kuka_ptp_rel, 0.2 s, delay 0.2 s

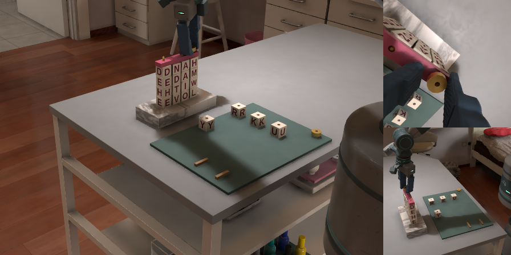R joints -3 57 67 -13 52 158, 744 -21 183, 10 -16 -98, 52 -83 19, 33. Torso joints 220. Base. Camera -387 827 679, 70 -53 -47, -59 -81 2

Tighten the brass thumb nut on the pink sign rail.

PTP_REL {A1 0.29, A2 -0.43, A3 0.85, A4 0.77, A5 -1.73, A6 -7.52}
